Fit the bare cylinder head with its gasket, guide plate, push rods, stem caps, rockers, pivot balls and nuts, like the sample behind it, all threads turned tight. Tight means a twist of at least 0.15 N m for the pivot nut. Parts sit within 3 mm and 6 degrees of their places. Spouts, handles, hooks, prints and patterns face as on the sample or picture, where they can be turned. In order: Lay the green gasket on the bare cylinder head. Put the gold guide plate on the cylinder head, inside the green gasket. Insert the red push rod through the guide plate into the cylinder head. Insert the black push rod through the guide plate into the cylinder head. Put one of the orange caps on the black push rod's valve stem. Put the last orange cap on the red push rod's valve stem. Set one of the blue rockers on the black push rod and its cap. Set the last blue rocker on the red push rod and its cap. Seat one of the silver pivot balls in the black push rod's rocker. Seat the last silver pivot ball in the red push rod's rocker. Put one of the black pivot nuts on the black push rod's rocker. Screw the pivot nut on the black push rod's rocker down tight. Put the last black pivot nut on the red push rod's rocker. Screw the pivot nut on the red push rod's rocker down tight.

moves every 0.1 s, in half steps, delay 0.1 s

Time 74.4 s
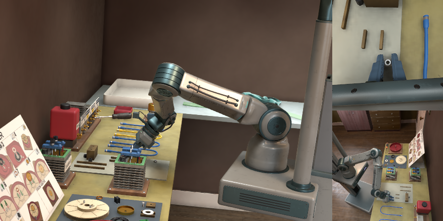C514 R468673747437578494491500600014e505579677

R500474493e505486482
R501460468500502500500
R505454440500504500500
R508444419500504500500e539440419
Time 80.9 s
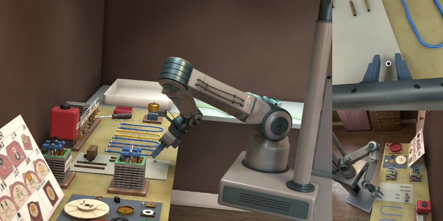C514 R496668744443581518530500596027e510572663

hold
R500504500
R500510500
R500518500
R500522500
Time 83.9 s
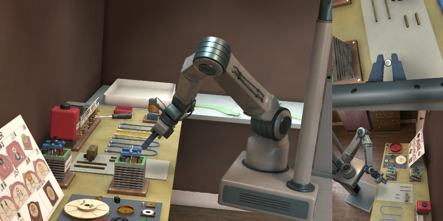C514 R485647708442581510517500599014e543547634

R469444409500490500500e592454473
R469446409500490500500e584462480
R472458414500490500500e569474483
R474472422498490501500e550486485
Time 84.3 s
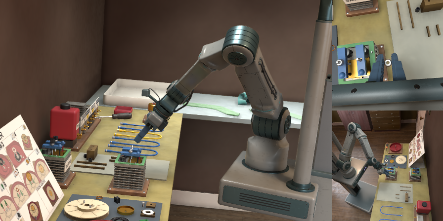C514 R479637692442581507511500599014e557540630

R482494448
R490510473500496500500
R496514490
hold
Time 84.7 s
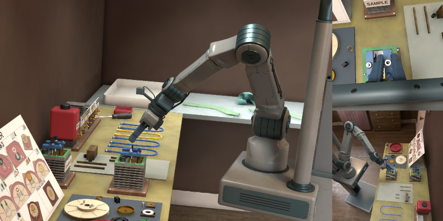C514 R475635680441581503506500600014e562540627

hold
hold
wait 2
R500502500
R500504500
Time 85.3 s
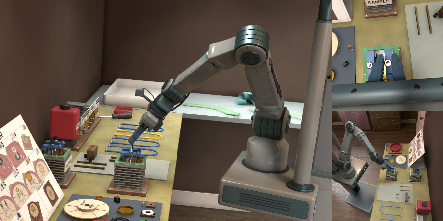C514 R475636680441581503506500600014e562540627

R500508500
R501510502
R501514502
R500518500
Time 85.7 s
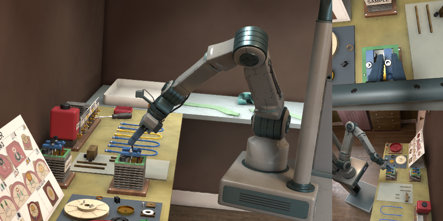C514 R475638680441581503506500600014e561541626

R500518500
R500512500
R500506500
hold
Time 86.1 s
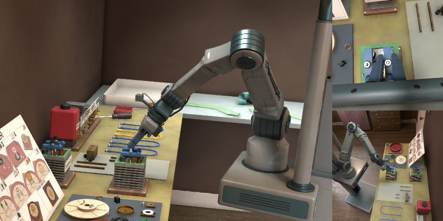C514 R475641680441581503506500600014e559543625

hold
R500500500498500501510
hold
hold
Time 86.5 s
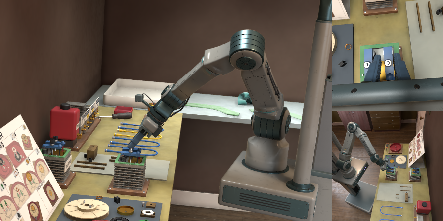C514 R475641680441581503506501600024e559543625

hold
R500494500
R501482502
R498470504501492497500
R494462506500482493500
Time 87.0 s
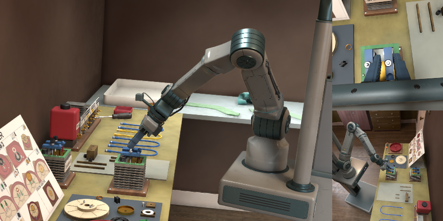C514 R475638680441581503505501600024e560540627

R485472517500472488500
R476492529500466486500e448498542
R471510540502464485500e426516539
R467520542503464486500e418524542
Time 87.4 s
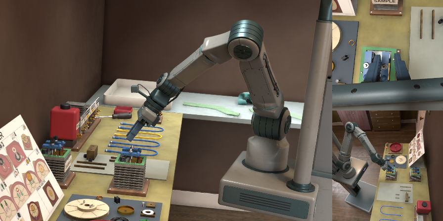C514 R472634684449585492485500599024e552539636

R467524545503464486500e417528545
R467526545503464486500e419536544
R467526545503464486504
R465524543506464487500
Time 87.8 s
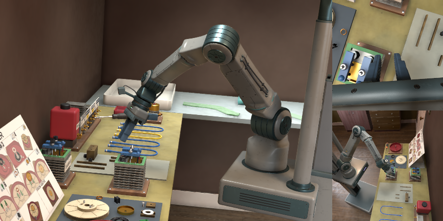C514 R465639693461590483460500592026e535545645

R464524544507464489500
R464524544507464489500
R465524546508464490500
R465524546510464489500e449550539
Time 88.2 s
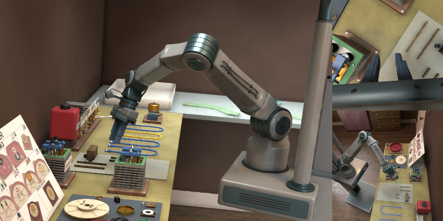C514 R458644701473594479440500580028e526552652

R464526544511464491500e451554538
R464526544511464491500e455552538
R465524546511464491500e460548542
R467524545512464493500e464548541
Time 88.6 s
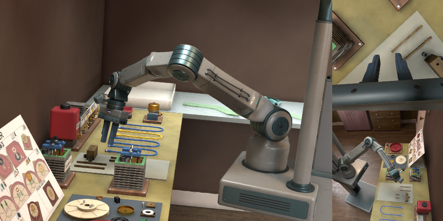C514 R450649711486597481420500560028e513565663

R464524544513466494500e468548539
R464524544511466495500e471548540
R465526546511464495500
R467528545514464496500
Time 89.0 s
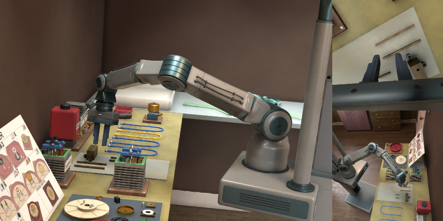C514 R443654720495599487407500538028e507575671

R465528543515464498500
R467528542515464498500
R475534535511470498500
R484544520507480500500
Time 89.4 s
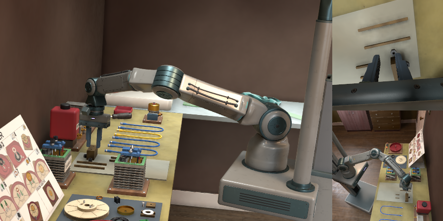C514 R436660729500600497401500513028e503584679

R494546506506490501500
R498540501503496501500
R500526500
hold
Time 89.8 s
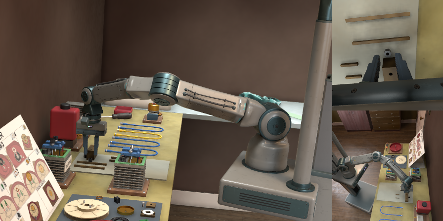C514 R434669730500600500400500506028e502589680

hold
hold
R500504500
R501508497
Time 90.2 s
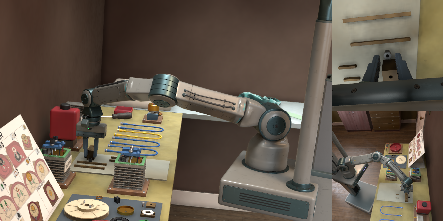C514 R434670730500600500400500506028e502589679

R501516497
R501520497
R500520500e498516497
R500512500
